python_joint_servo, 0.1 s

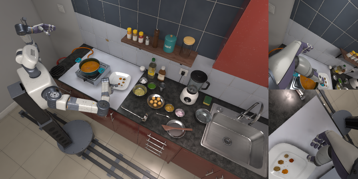R joints 70 43 -90 100 68 -69 -155, 571 -152 957, 62 43 -66, -54 -38 -75, 31, tips 15 24 125, 21 70 125, 4 70 125, -13 71 122, -28 72 109. L joints 36 71 47 136 -90 106 -69, 335 350 1468, 67 -64 -38, -68 -74 4, 96, tips 15 12 123, 21 -106 124, 4 -106 125, -13 -107 122, -28 -104 102. Torso joints 818. Base. Camera 118 -1051 2275, 38 46 -80, 78 -63 1
right.servo_j([1.217, 0.746, -1.563, 1.738, 1.182, -1.198, -2.705])
right.gripper.move(0.031)
right.move_thumb(0.015, 0.024, 0.125)
right.move_index(0.021, 0.070, 0.125)
right.move_middle(0.004, 0.070, 0.125)
right.move_ring(-0.013, 0.071, 0.122)
right.move_little(-0.028, 0.072, 0.109)
left.servo_j([0.628, 1.246, 0.821, 2.377, -1.566, 1.856, -1.205])
left.gripper.move(0.096)
left.move_thumb(0.015, 0.012, 0.123)
left.move_index(0.021, -0.106, 0.124)
left.move_middle(0.004, -0.106, 0.125)
left.move_ring(-0.013, -0.107, 0.122)
left.move_little(-0.028, -0.104, 0.102)
torso.move(0.818)
base.move(0.000, 0.000, 0.000)

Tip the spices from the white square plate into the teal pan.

right.servo_j([1.181, 0.680, -1.581, 1.628, 1.170, -1.144, -2.735])
right.move_thumb(0.015, 0.024, 0.124)
right.move_index(0.021, 0.070, 0.126)
left.servo_j([0.627, 1.242, 0.823, 2.380, -1.567, 1.858, -1.205])
